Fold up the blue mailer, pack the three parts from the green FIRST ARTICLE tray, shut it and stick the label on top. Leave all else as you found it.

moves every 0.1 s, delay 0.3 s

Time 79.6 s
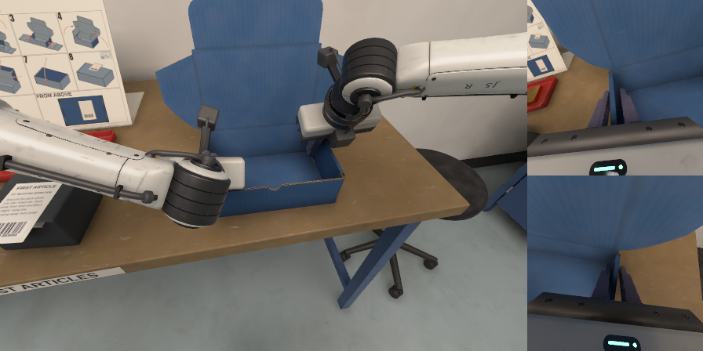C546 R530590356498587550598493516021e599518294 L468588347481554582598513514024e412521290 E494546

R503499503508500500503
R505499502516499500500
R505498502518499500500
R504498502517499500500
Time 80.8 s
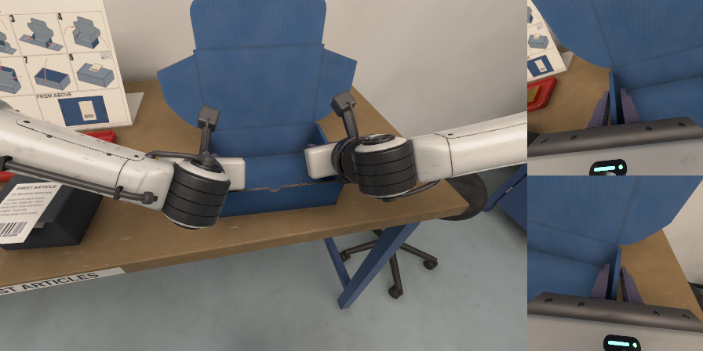C546 R530588356494554584598486516025e604524293 L468588347481554582598513514025e412521290 E494546

R505529499e474497514
R507531498 Le521516510
hold
hold
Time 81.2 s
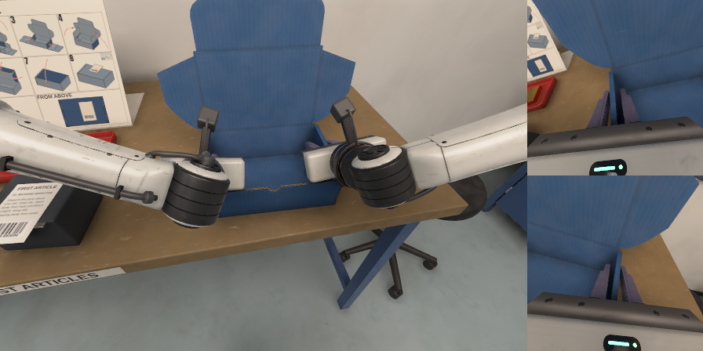C546 R529586357490550586597486519024e599514293 L468588347481554582598513514024e412521290 E494546

hold
R509531498506506498516 L494524498510498506515
hold
hold
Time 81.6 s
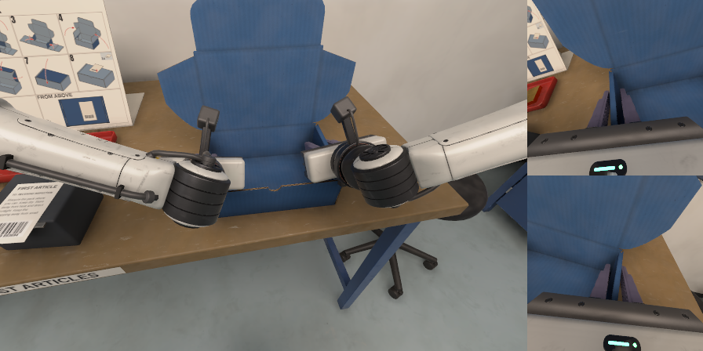C546 R529586357490550586597486520024e599514293 L468588347481554582598513514025e412521290 E494546

hold
hold
L493525498509497505500
R507525498501506499500e492521511 L495518498506497503500
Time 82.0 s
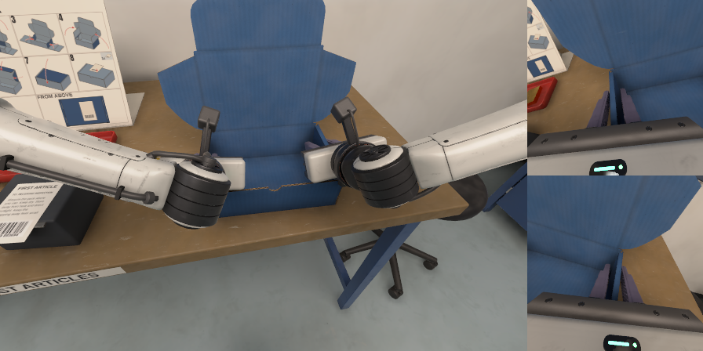C546 R529586357490550586597486519040e599514293 L468588347481554582598514514040e413521290 E494546

R505513498494506501500e501515503 L497506498500497498500
R503499499491506503500 L499493499497498495500
R498485501492504504500 L501482501496499493500
R496481499489502504500 L503481499491499492500
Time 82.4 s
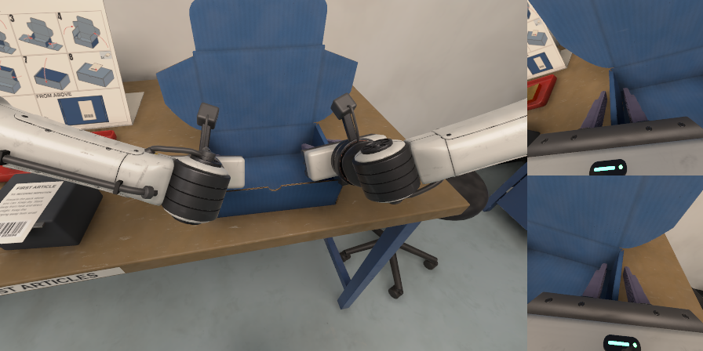C546 R529588355492559580598489518040e601514291 L468589345481561577598512515039e411519288 E494546

R497483497486501503500 L503484498488499492500
R499483496484501502500 L503484497486499493500
R499483495483501500500 L502484495484500495500e497488494
R498487495487500500500 L502488496487500497500
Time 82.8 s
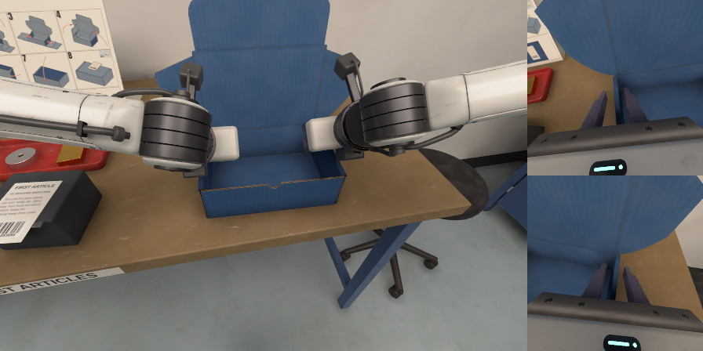C546 R529581354492576565599497515040e602508287 L468581344488575564599502516039e405516284 E494546

R498495497494499500500 L502495498494500498500
hold
hold
hold
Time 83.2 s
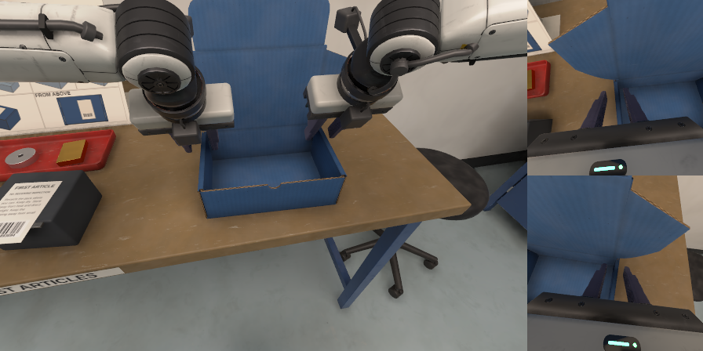C546 R529576352492585552599500516040e601504286 L469576343491585552599501516039e404512283 E494546

hold
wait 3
R502490493499501500500 L501491494499501500500
R503480485498502500500e504488490 L503481488498502500500
R503476482498502500500e504486488 L504476485498502500500
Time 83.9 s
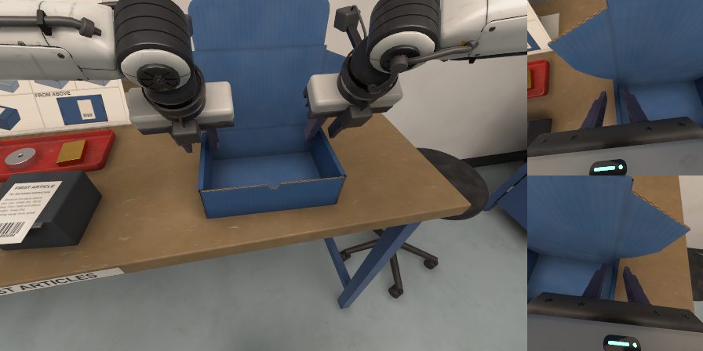C546 R529576352492585552599500516040e601504286 L469576342491585552599501516039e404512283 E494546

R506479483498501499500 L500479486497502500503
R519483486497501499500 L479487489496503500500
R531487488 L458494490496506501505
R536490489498500500500 L448497490495507501500e456508469
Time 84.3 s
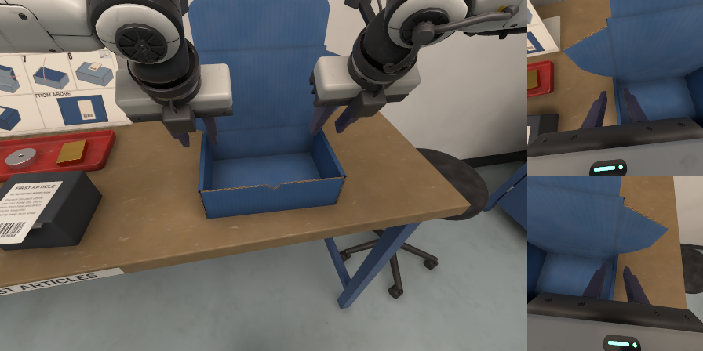C546 R532566345494586550599499514040e603499281 L469566336493587549599501512039e403508280 E494546

R538491489497500500500 L447498490495507501500e460509466
R538490489497500499500 L448498490495507502500e464511466
R537490489497500499500 L447498490495507502504e469513467
R538490489497500499500 L447497490495506502500e473513467
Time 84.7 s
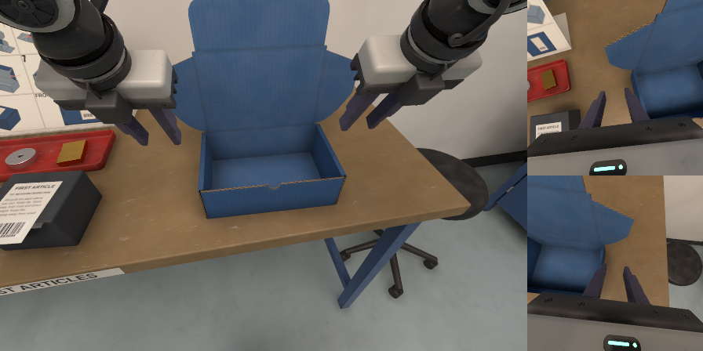C546 R546561340493588547599500513040e616503271 L449565333497589545600502503044e385511267 E494546

R538490489 L448498489495506502500e478513469
R538490489498500499500 L448498489495507502500e481513470
R535491490497500499500 L447499489495507502504e484512471
R521495494498501499500 L448503486494507502500e487512473
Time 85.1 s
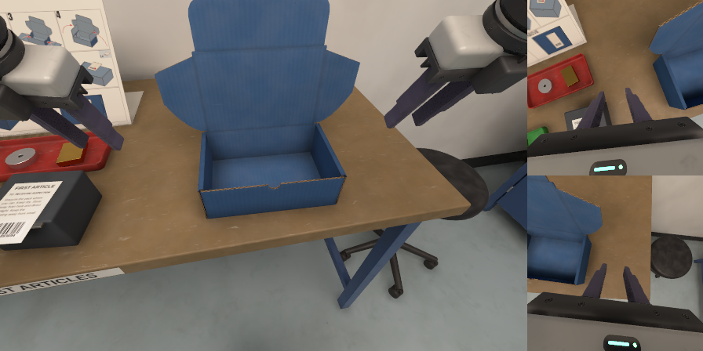C546 R562556335494589544599500514040e625511260 L425564328499592538600504492048e372517252 E494546

R507498498 L449506485494507502500e489511474
L449508484495507502500
L449508483495507502504
L449509482495507502500
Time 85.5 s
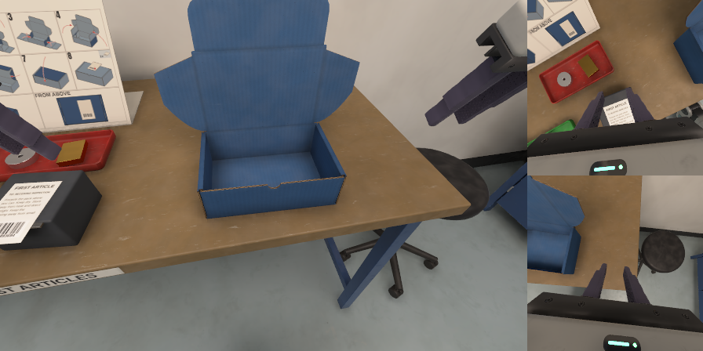C546 R572554332494590542599500513040e629515255 L402564322501595530598505480052e366523239 E494546

L449509482495507502500
L449509482495507502500
L450509483495507502504
L450509483495507502500
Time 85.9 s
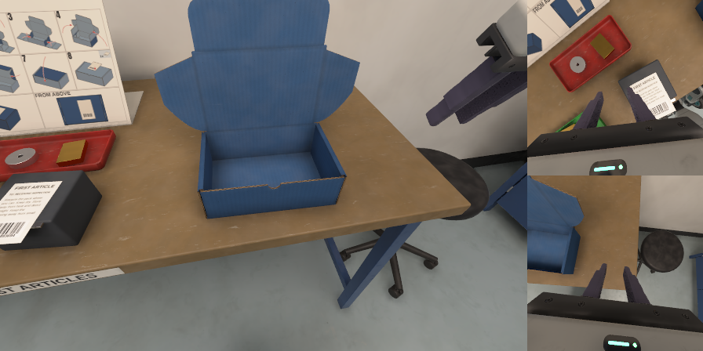C546 R572554332495590542599500513040e629515255 L380568315503597523595505469056e363528230 E494546

L450508482495507503503
L449508482495507503500
L449509483495507502500
L449509483495507502500
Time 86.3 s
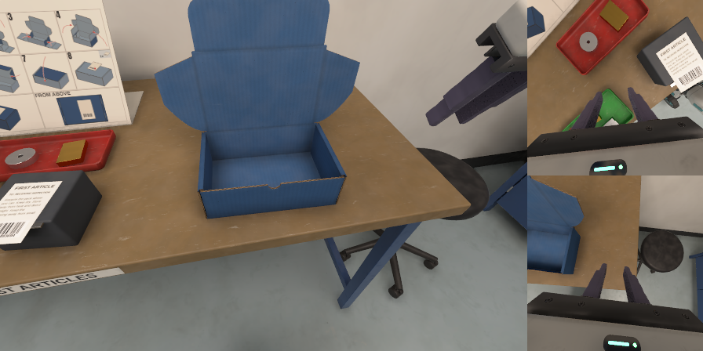C546 R572554332495590542599500513040e629515255 L354572306503599514590504457063e362531226 E494546

L449508483495507503504e502494507
L449508483495507503500
L450507483495507503500
L453508484495506503500
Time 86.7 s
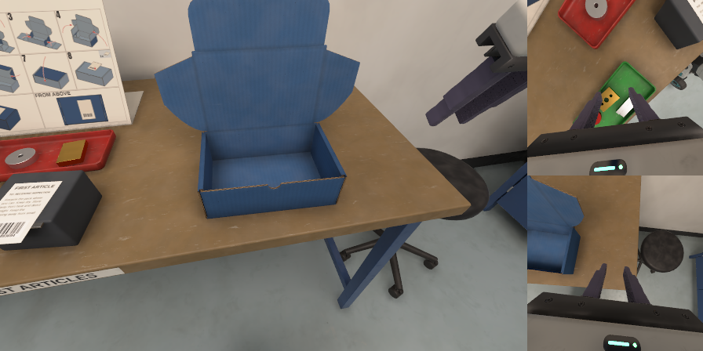C546 R572554332495590542599500513040e629515255 L331576298502600507585502447067e363530228 E494546

L459507488496505502500
L476503494498503502500
L492501499
R500500500
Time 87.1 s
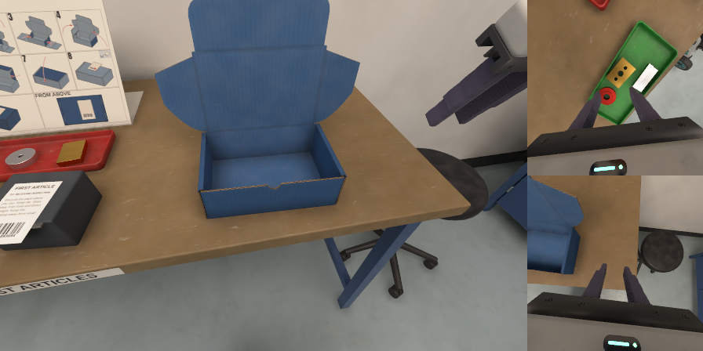C546 R572554332495590542599500513040e629515255 L314579292502600501580499440067e365527239 E494546

hold
hold
hold
R500499500 L500499501
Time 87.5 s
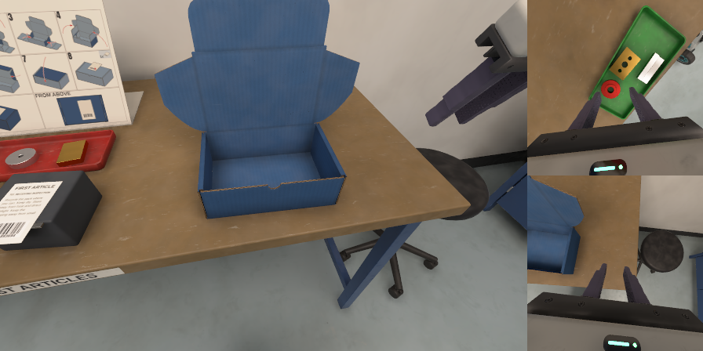C546 R572554332495590542599500513040e629515255 L312580291500600500580500440067e366527240 E494546

L500498501
hold
hold
hold
L498505501500494500500
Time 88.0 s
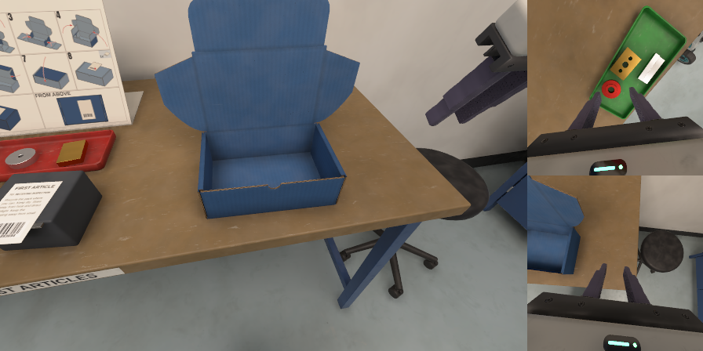C546 R572554332495591542599500513040e629515255 L312579291500600500580500440067e366527241 E494546

L495511501500488500500
L494513501500486500500
L495511501500486500500
R501500500 L497507501500492500500
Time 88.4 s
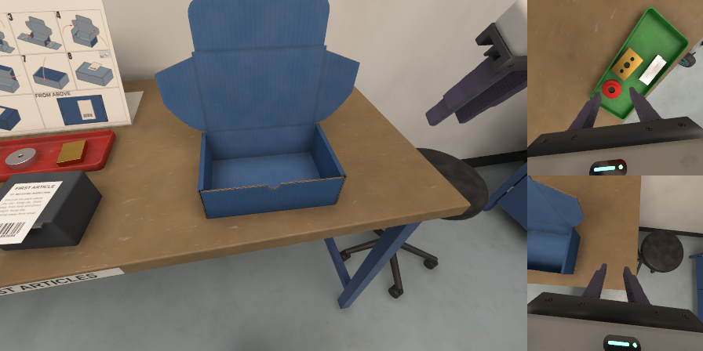C546 R572554332495591542599500513040e629515255 L311582292500600500586500450067e366527242 E494546

L499504501
L500510500
L500518500
L499518500
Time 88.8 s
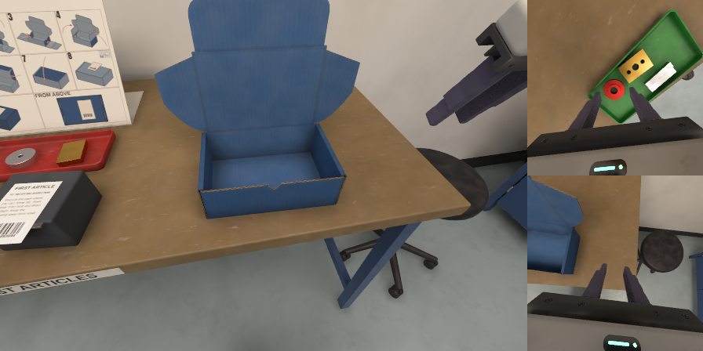C546 R572554332495591542599500513040e629515255 L310585292500600500591500459067e367528244 E494546

L500512500
L500505500
hold
hold
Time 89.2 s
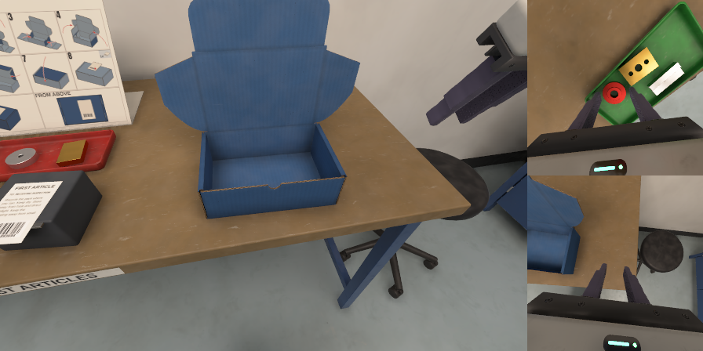C546 R572554332495591542599500513040e629515255 L310592292500600500591500458067e366531242 E494546

L500500500500499500460
L500500500500499500460
L500500500500500500460
L500500500500500500460
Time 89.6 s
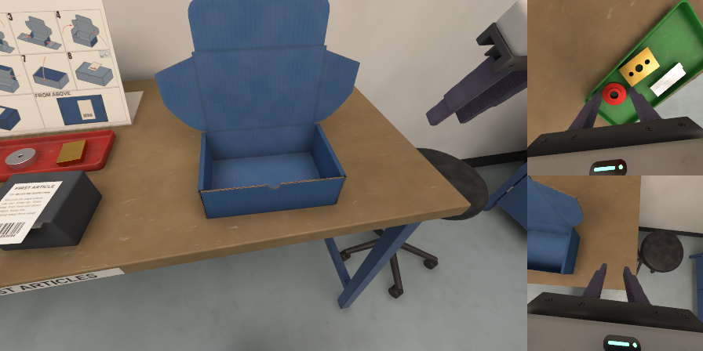C546 R572554332495590542599500513040e629515255 L310592292500600500591500459067e366531242 E494546

L500500500500500500490
L500500500500500500490
L500500500500500500490
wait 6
L502478500
L506457501
L519461504500499500500e499485488
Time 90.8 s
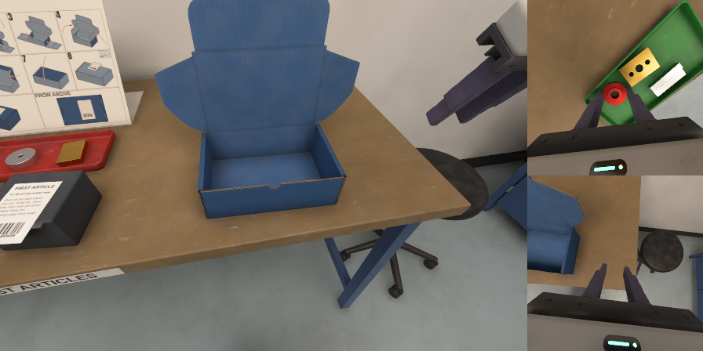C546 R572554332495591542599500513040e629515255 L310592292500600500591500459055e366531242 E494546

L531477506500497500500
L540487506499496500500
L548491509500496499500
L553493510500496498500
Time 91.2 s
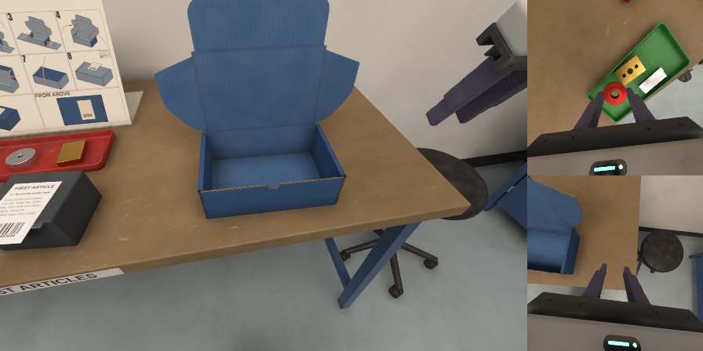C546 R572554332495591542599500513040e629515255 L319576294499600500592501462055e365526237 E494546

L554494510500495498500
L554495510500495499500
L554495510499495499500
L554494510500495498500e501495504
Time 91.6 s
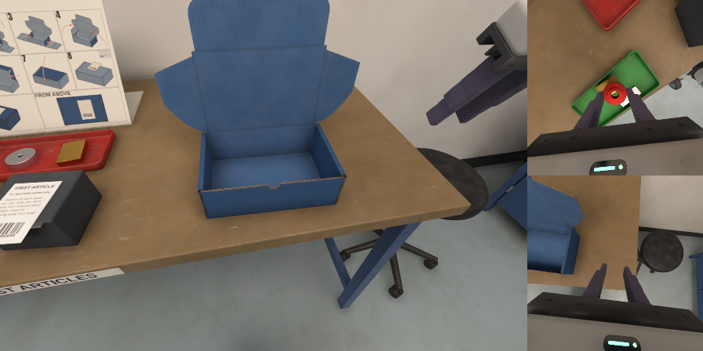C546 R572554332495591542599500513040e629515255 L339573298499600501595502467055e363529230 E494546

L554494510500495498500
L554494510500496499500
L554495511499496499500
L554495511499495499500
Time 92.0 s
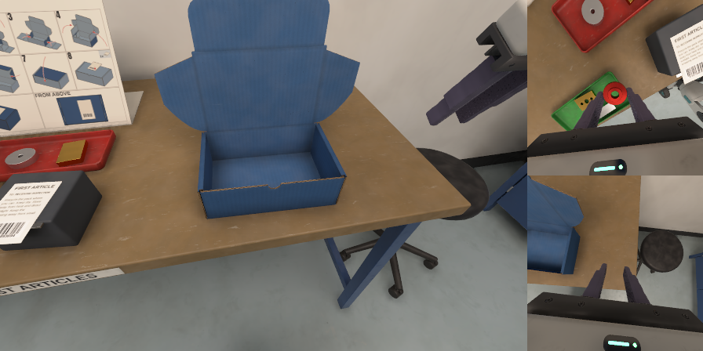C546 R572554332495591542599500513040e629515255 L362570302499600501597502475055e363528231 E494546

L554494510500495499500e506490518
L553494510500495499500e508487520
L553494510500495498500e510487523
L554494510500496499500e512487525
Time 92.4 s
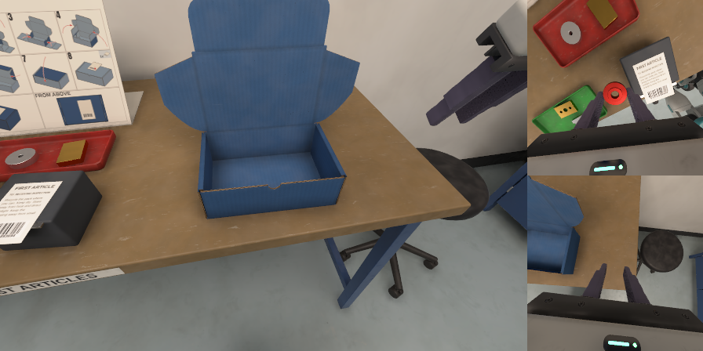C546 R572554332495591542599500513040e629515255 L389567307498600500598502483055e365524238 E494546

L553494511500496499500e515487528
L553495511500495499500e518487530
L553497512500495499500e520487530
L552498513500496499500e524486531
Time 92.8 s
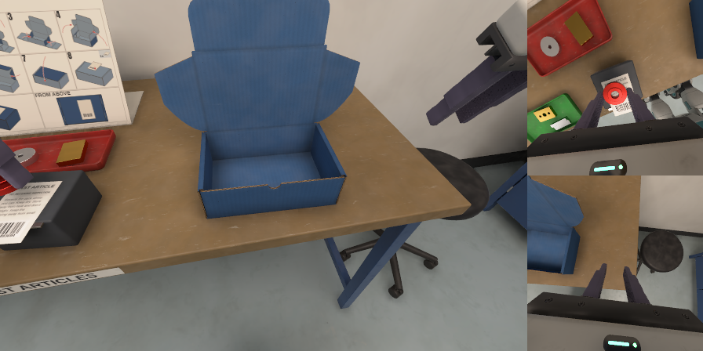C546 R572554332495591542599500513040e629515255 L409565311499600500599501489055e371518250 E494546

L551500515500496499500
L551501516501495499500
L551502516501495499500
L551503516500495500500
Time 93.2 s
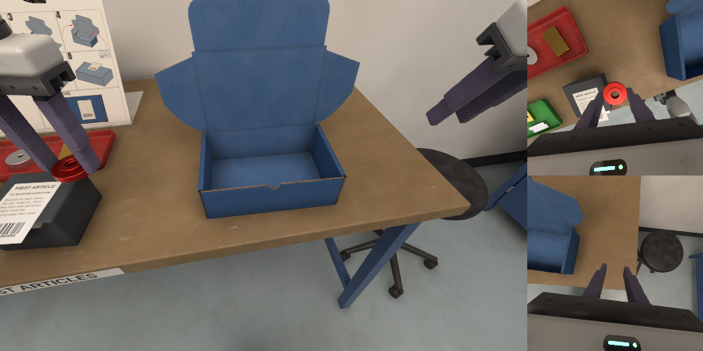C546 R572554332495591542599499513040e629515255 L435564318499600500600501497055e382512264 E494546

L551503517500496500500e538492527
L551502517501496499500e540492524
L551502516501495499500e542495522
L551503516501495500500
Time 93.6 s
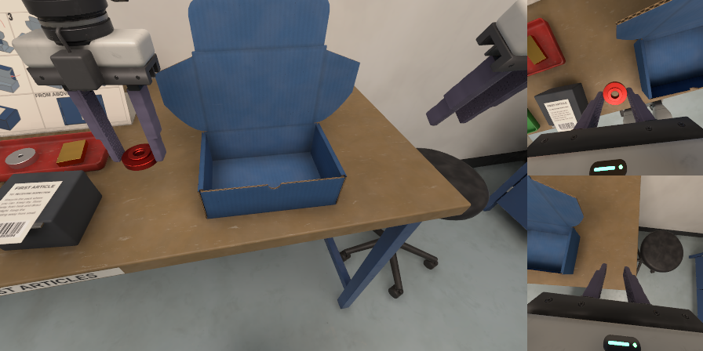C546 R572554332495591542599499513040e629515255 L458566325499600499600501504055e398509278 E494546

L550504517501496500500
L542514514501497499500
L527531509501497499500
L512545505e506518508
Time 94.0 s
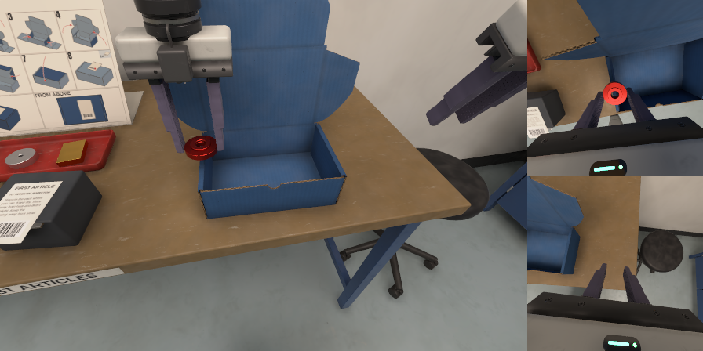C546 R572554332495591542599499513040e629515255 L478567331499600499599501511055e419508287 E494546

L504551502e498520506
L500544500e496519505
L499529500
L499514500500500500510
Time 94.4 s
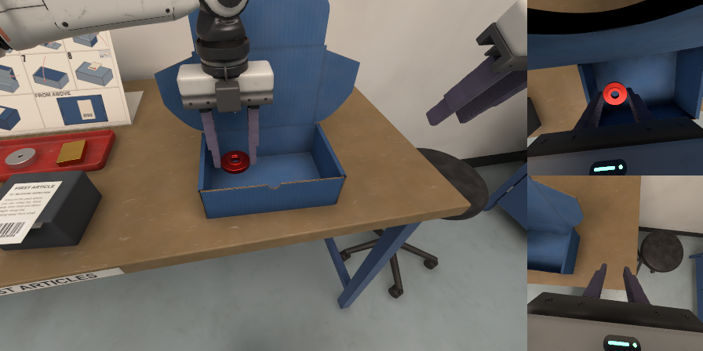C546 R572554332495591542599500513040e629515255 L486587333500600500599500514055e424516291 E494546

L499505500500500500509
hold
hold
hold
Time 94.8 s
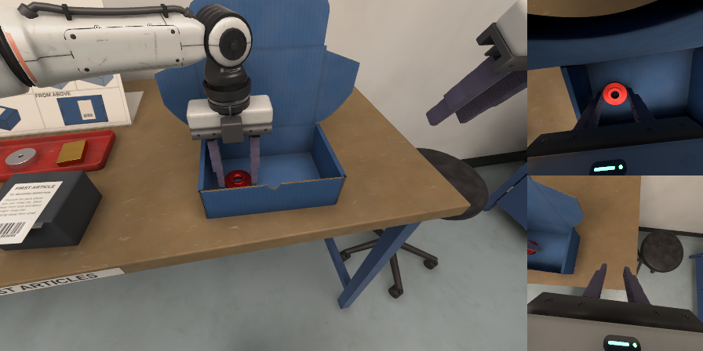C546 R572554332495590542599500513040e629515255 L486592334500600500599500513055e424520292 E494546

hold
hold
hold
hold
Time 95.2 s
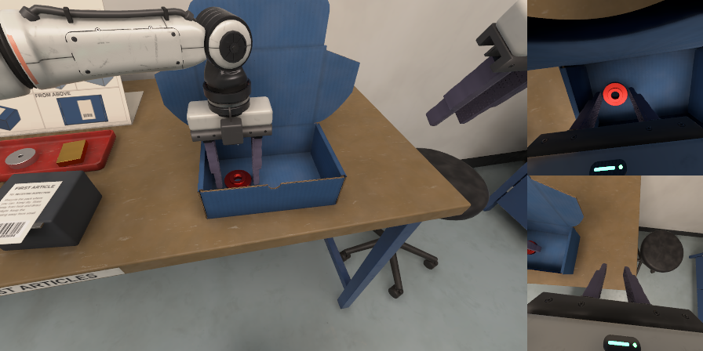C546 R572554332495591542599500513040e629515255 L486593333500600500599500513064e424520292 E494546

hold
L500477500
L500454500
L499446500e504474493
L494450499e502475492
L477464497
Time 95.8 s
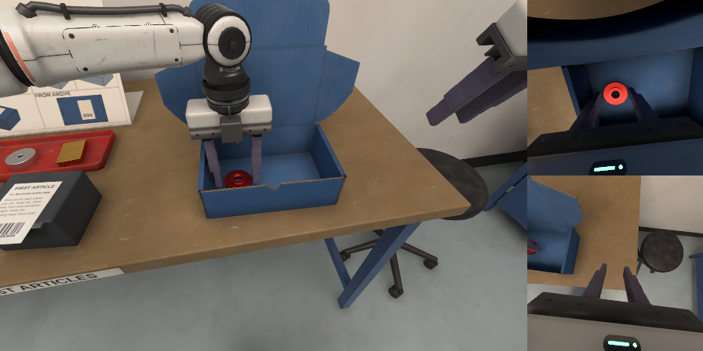C546 R572554332495591542599500513040e629515255 L486586333500600500599500514064e424516291 E494546

L459480496500500500503
L449491495
L447495494500500501505e460500483
L447497494e462500481
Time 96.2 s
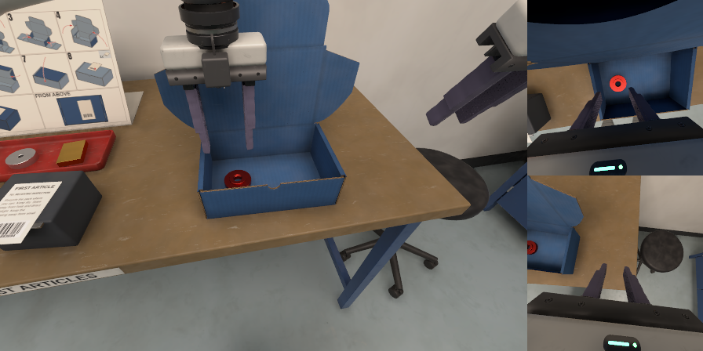C546 R572554332495590542599500513040e629515255 L479567333500600500599500513064e417508286 E494546

L447497494e464502480
L447497494499501500500e466504479
L447497494499501500503e469505478
L447497495e472506478
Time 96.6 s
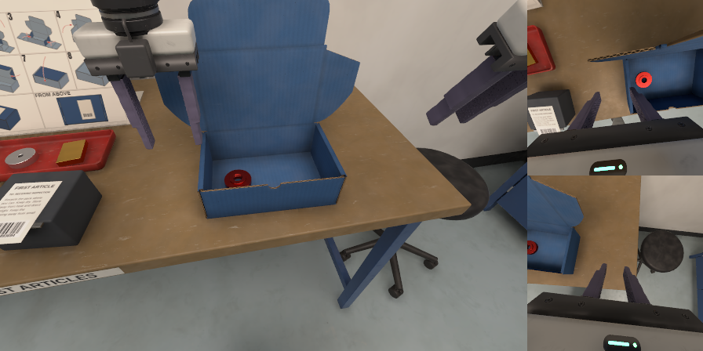C546 R572554332495590542599500513040e629515255 L455565330500600501599500513069e399509278 E494546

L447497494e475506478
L447498494e476506477
L447499493500500501503
L448501491
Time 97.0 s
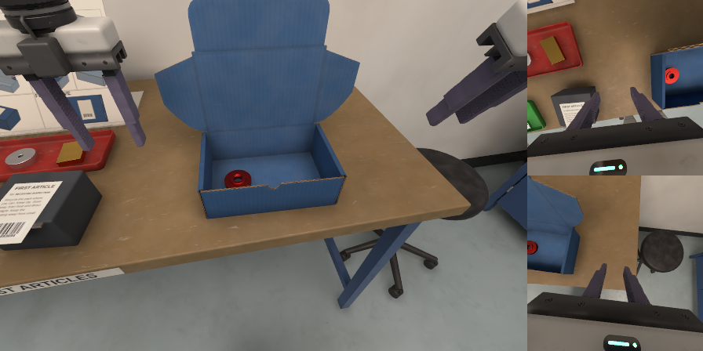C546 R572554332495591542599500513040e629515255 L429563328500600500599500513072e385511268 E494546

L448504488
L449507486
L450509484499500500504
L450509483e485510473
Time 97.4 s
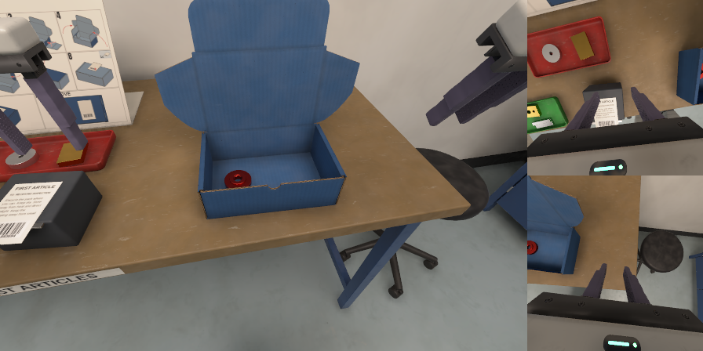C546 R572554332495590542599500513040e629515255 L405564324500600501599500512075e375516257 E494546

L450510483500500501500e487508474
L451509484e489509476
L451509484500500501503
L450510483
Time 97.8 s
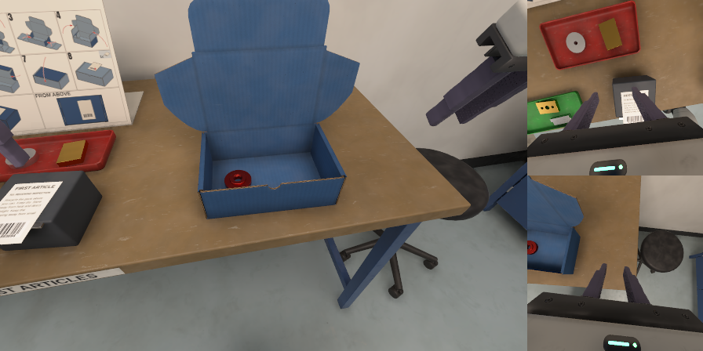C546 R572554332495591542599500513040e629515255 L383568316500600500599500512079e368521245 E494546

L450511483
L450510483
L450510483500500501503
L451510483
